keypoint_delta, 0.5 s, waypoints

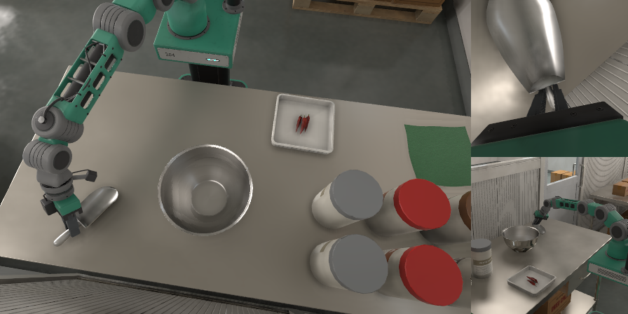R -468 811 108, -12 84 -53, 75 -28 -61, 18. Camera 836, 1 92 38, 100 -1 0

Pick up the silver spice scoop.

R522418520521494484496503507
